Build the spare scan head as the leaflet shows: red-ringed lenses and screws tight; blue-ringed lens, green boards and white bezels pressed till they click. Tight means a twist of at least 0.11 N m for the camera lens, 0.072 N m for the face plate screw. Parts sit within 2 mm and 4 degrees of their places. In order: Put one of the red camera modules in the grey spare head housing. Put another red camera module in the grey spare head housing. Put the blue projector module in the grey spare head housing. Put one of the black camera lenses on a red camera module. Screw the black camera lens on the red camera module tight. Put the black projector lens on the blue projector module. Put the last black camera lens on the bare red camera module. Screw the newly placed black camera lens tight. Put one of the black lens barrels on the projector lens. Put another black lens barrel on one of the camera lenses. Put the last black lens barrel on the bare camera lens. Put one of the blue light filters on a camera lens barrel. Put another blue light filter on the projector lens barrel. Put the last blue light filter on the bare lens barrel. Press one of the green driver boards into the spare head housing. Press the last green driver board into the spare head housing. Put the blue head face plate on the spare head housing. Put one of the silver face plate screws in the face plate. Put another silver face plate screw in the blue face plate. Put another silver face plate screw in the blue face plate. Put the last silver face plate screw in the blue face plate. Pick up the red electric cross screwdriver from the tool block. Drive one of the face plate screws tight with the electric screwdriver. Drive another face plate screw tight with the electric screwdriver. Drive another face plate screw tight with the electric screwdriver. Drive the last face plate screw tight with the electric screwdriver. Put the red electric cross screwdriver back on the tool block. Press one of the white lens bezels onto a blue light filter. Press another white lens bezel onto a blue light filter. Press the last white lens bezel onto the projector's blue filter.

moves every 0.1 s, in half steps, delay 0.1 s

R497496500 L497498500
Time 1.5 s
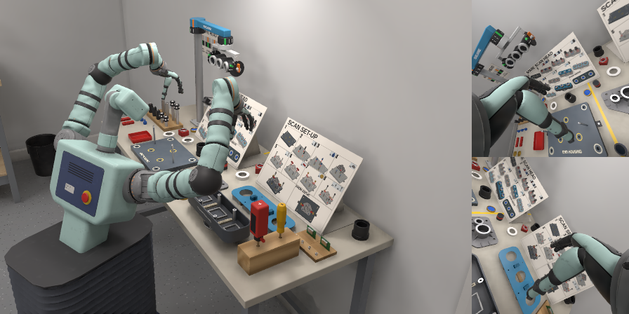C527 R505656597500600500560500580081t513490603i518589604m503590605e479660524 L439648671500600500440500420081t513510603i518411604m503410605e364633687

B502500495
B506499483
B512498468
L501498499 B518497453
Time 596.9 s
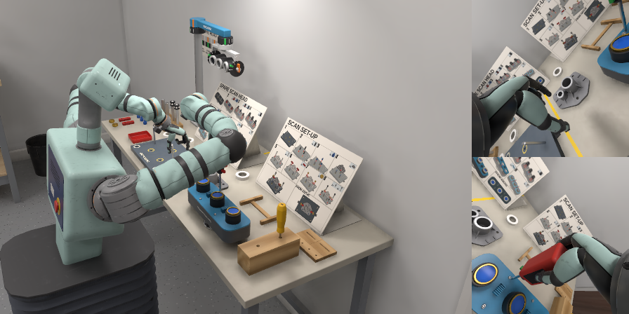C527 R488673601503600493583501556035t512514605i517561605m503562605e497632521 L446696645499600500409500458040t513497605i513425605m506463562e354644658

hold
hold
hold
hold
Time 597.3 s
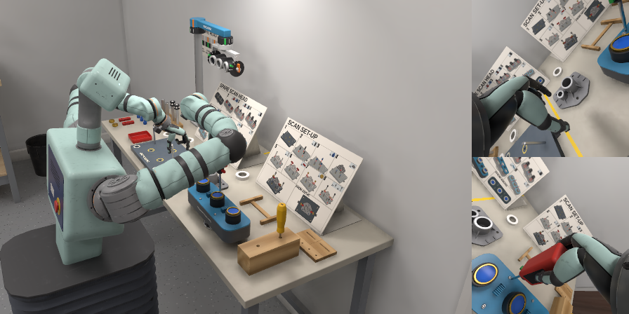C527 R488673601503600493583501556035t512514605i517561605m503562605e497632521 L446696645499600500409500458040t513497605i513425605m506463562e354644658

hold
hold
hold
hold
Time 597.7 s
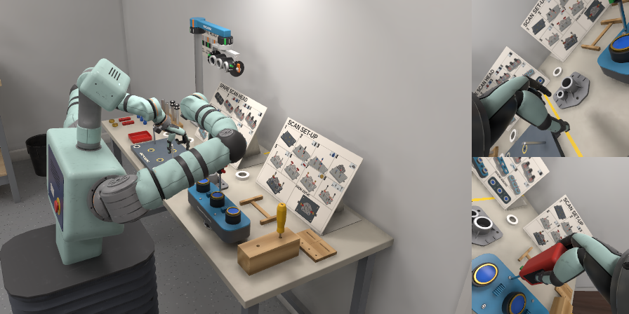C527 R488673601503600493583501556035t512514605i517561605m503562605e497632521 L446696645499600500409500458040t513497605i513425605m506463562e354644658

hold
hold
hold
hold
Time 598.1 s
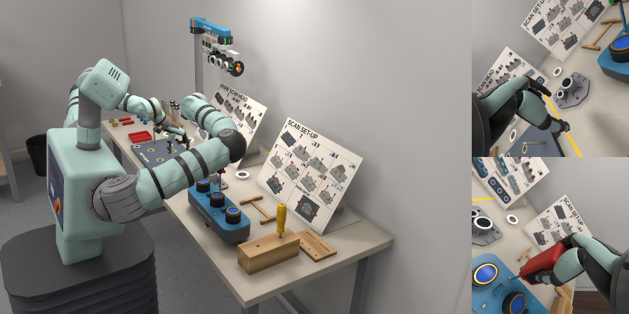C527 R488673601503600493583501556035t512514605i517561605m503562605e497632521 L446696645499600500409500458040t513497605i513425605m506463562e354644658

hold
R500486497t506545479i500471489m500484494
R500468497t505541483i500475491m500486495
R500444497t504538486i499477493m500487496
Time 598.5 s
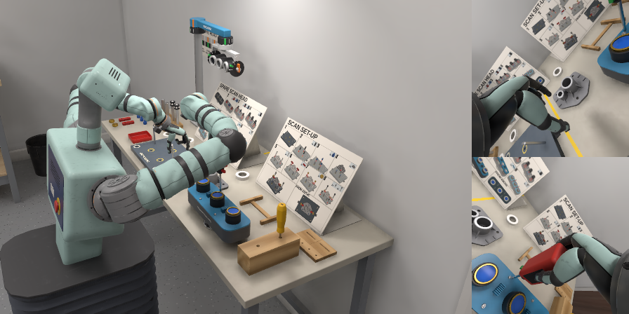C527 R488673601503600493583502556035t513514605i518561605m503562605e497631521 L446696645499600500409500458040t513497605i513425605m506463562e354644658

R497432494t504535488i497479494m500488496e490472501
R496444496t504533489i499480494
R497464497t503531490i499480494m501489496
R500480497t503530491i499481495
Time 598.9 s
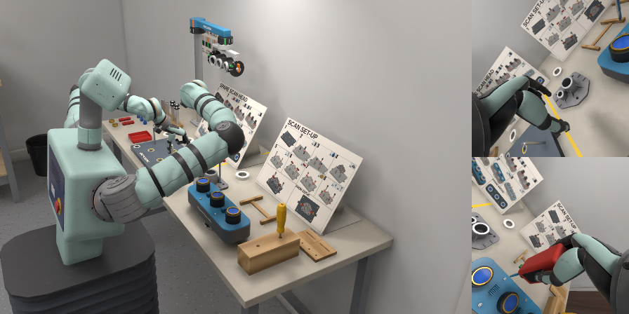C527 R488662601503600494583501556036t514514605i518562605m503562605e495626521 L446696645499600500409500458040t513497605i513425605m506463562e354644658

Rt502529492m500489497
hold
Rt501529492i499482495m500490497
Rt501529492
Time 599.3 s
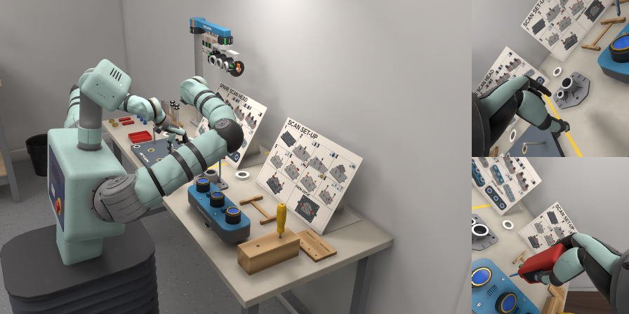C527 R488660601503600494583501556036t514513605i518562605m503562605e494625520 L446696645499600500409500458040t513497605i513425605m506463562e354644658

R497502494
R497512494t501528492
R497524494
R497532494
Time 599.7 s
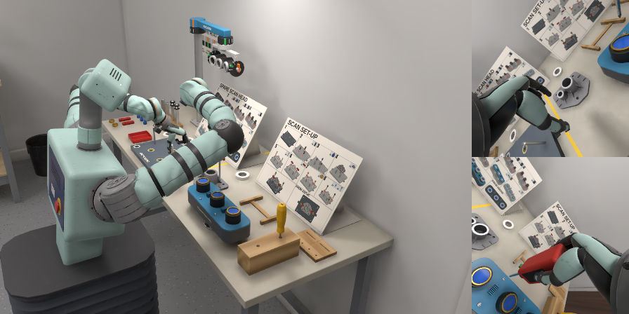C527 R488661600503600494583501556036t514513605i517562605m503562605e495625520 L446696645499600500409500458040t513497605i513425605m506463562e354644658

R497530494
R497526494
R499518496
R499510496
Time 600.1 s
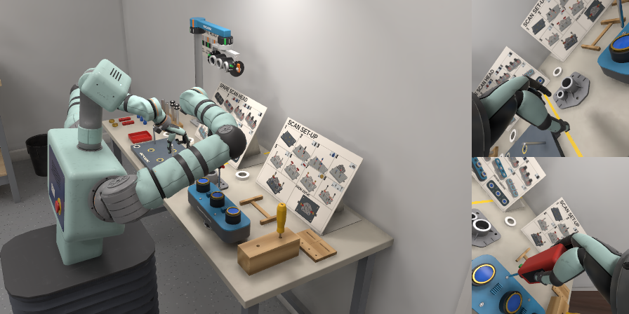C527 R488669600503600494583501556036t514513605i517562605m503562605e496629520 L446696645499600500409500458040t513497605i513425605m506463562e354644658

hold
Rt500528493
hold
hold
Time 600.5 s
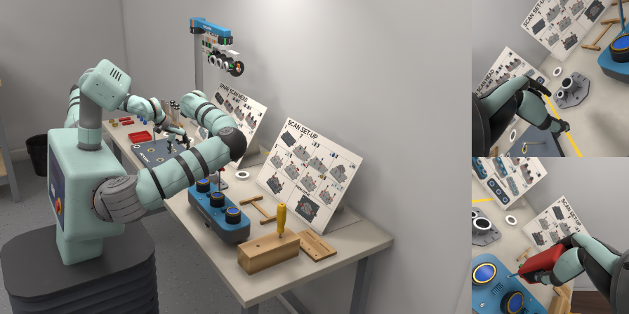C527 R488671600503600494583501556036t514513605i517562605m503562605e497630520 L446696645499600500409500458040t513497605i513425605m506463562e354644658

R497500497
R499504499
R500502497
R499500496
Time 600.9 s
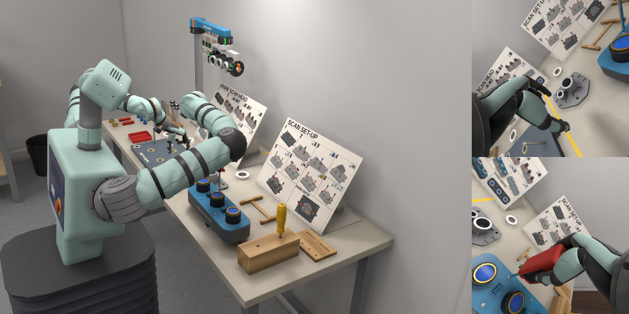C527 R488672600503600494583501556036t513513605i517562605m503562605e497631520 L446696645499600500409500458040t513497605i513425605m506463562e354644658

R497500497
hold
R499498496
hold
hold
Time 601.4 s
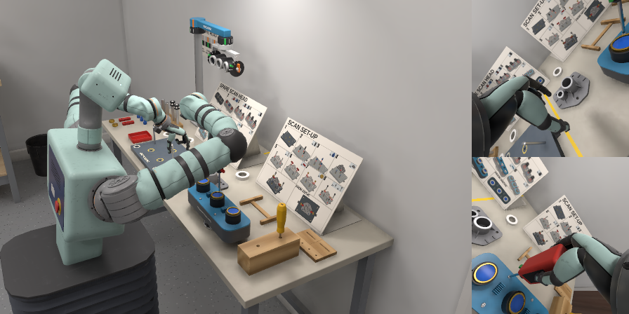C527 R487673600503600494583501556036t513513605i517562605m503562605e497631520 L446696645499600500409500458040t513497605i513425605m506463562e354644658

hold
Rt503540485i500476492m501486495
R499500499t505547478i500470488m501483493
Rt505548477i500469487
R499502496t505548477m501481493
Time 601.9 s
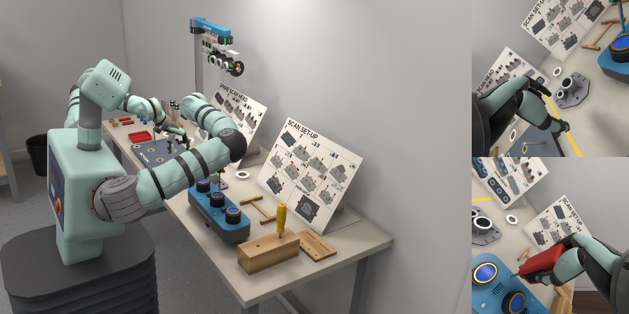C527 R487673600503600494583501556035t512514605i516561605m503562605e497631520 L446696645499600500409500458040t513497605i513425605m506463562e354644658

Ri501468487
R500502497
R500504497500502500500
R500502497
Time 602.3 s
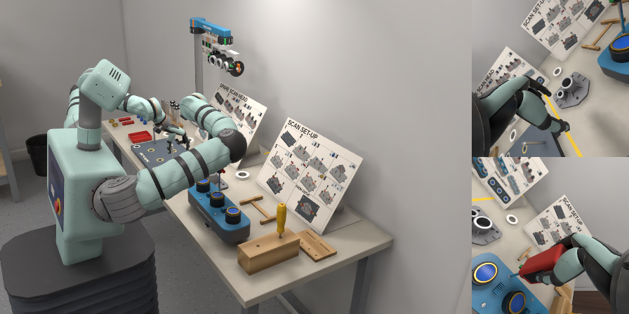C527 R487673600503600494583501556035t511514605i517561605m504562605e497631520 L446696645499600500409500458040t513497605i513425605m506463562e354644658

R500502497500502500500
Rt511548476
R499502496500504500500
Rt515548476i499470487
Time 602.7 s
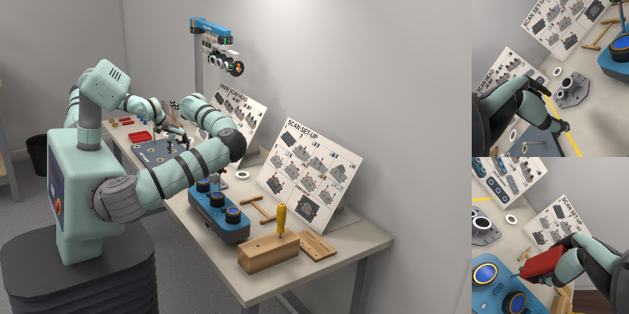C527 R487673600503600494584500555035t504514604i518560605m505563605e497631521 L446696645499600500409500458040t513497605i513425605m506463562e354644658

R500502494499504501500
Rt521548477i498471488m498478492
R499496496500500500500
Rt525547476m497477491
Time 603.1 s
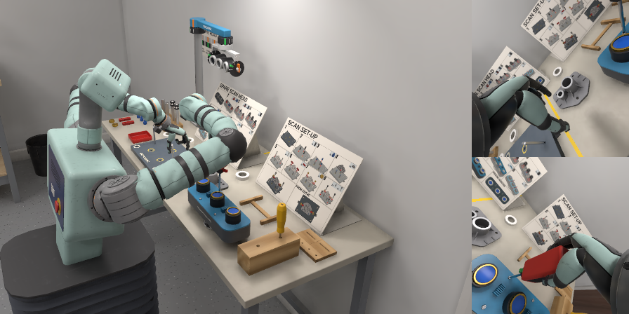C527 R487673600504600495584500555033t499516603i520558605m506565605e497631520 L446696645499600500409500458040t513497605i513425605m506463562e354644658

hold
R499496496t526548475
hold
hold
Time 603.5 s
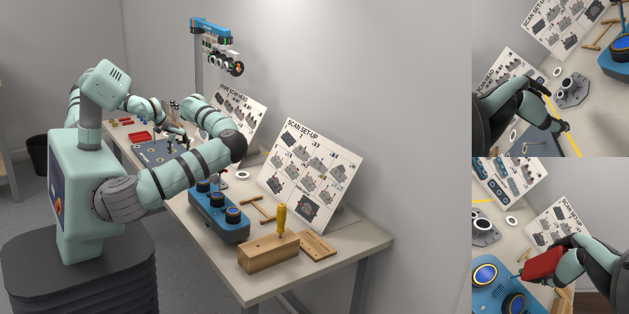C527 R487673600504600496583499556034t501515603i520558605m505565605e497632520 L446696645499600500409500458040t513497605i513425605m506463562e354644658

R497496494500492503500t526544480i496475490m498481493
R498496491503470506500t525537486i496480493m498483495
R499496487504462507500t522529492i498484496m498486496
R499496487503466506500t517524495i502489498m499489498
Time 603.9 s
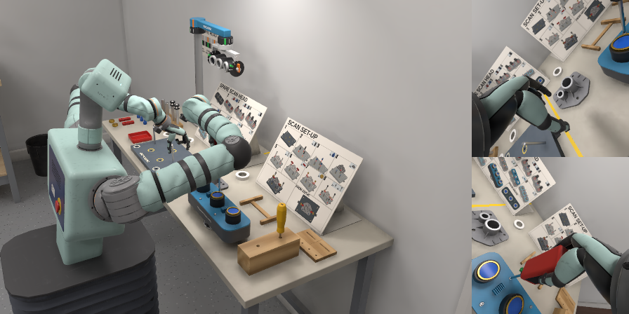C527 R487673600502600498572500570036t507514604i515561605m503564605e500635517 L446696645499600500409500458040t513497605i513425605m506463562e354644658

R499498490501478504500t512520496i501490498m499491498
R497498494501492501500t509518497i500490498m500492498
Rt506516497i500490498m500493498
Rt505515498i500491499
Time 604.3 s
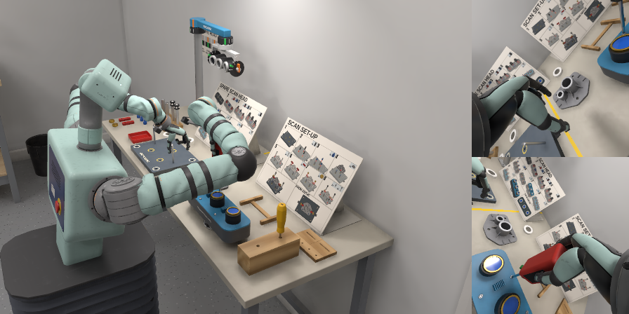C527 R487673599501600499560500580037t513513605i517562606m503563605e503641512 L446696645499600500409500458040t513497605i513425605m506463562e354644658

Rt505514498i500492499m500494499
Rt505521496i500488497m500492498
Rt506527494i499484496m500490498
R499496496499502501500t506528493
R499494496499504501500
R500494497500502500500
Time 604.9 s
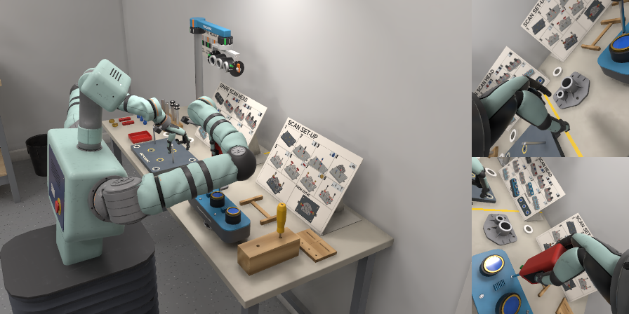C527 R487673599500600499561501579037t512513605i517561605m503562605e503641512 L446696645499600500409500458040t513497605i513425605m506463562e354644658

R500492497500494500500
R499490496500490500500
R499490496501490501500
R497488497500492503500
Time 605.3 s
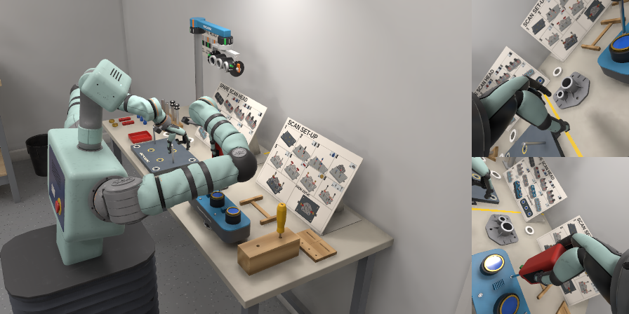C527 R487673599500600499556500583036t514513605i516562606m502562606e503641512 L446696645499600500409499458040t513497605i513425605m506463562e354644658

R497486497499496501500
R497484497t503527493m501491497
R496482496
R496480496
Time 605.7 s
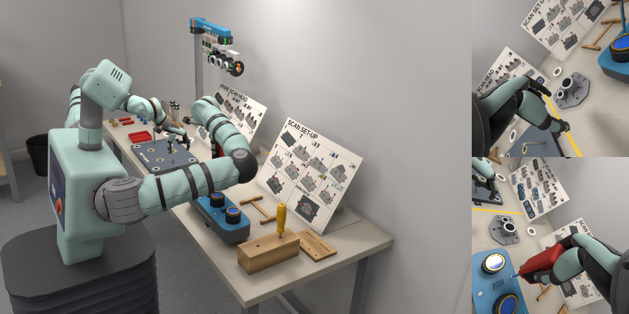C527 R487672599500600499554501584036t515513605i516562606m503562606e504642511 L446696645499600500409499458040t513497605i513425605m506463562e354644658

Rt500527493
hold
hold
Rt498526493
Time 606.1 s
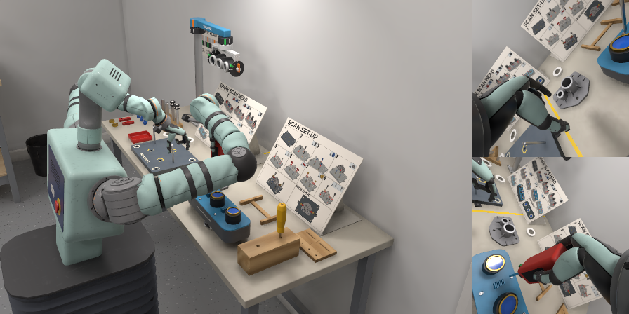C527 R487671599500600499554501584036t516513605i516562606m503562605e503641511 L446696645499600500409500458040t513497605i513425605m506463562e354644658

hold
R499490496
R500472494501502499500
R503452489501506499500
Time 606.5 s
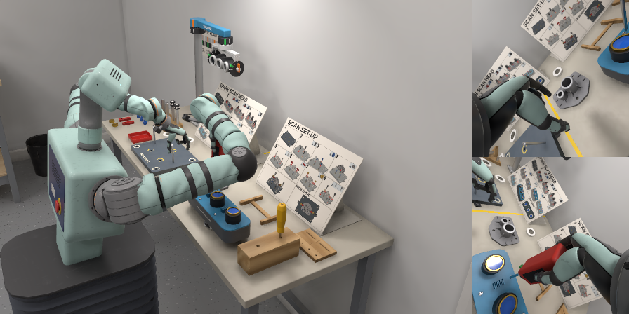C527 R487670599500600499554501584036t514513605i516562606m503562606e503641511 L446696645499600500409500458040t513497605i513425605m506463562e354644658

R517440468500514500500
R535440446500520500500
R543454428499522499500
R546470417497520500500e512486430
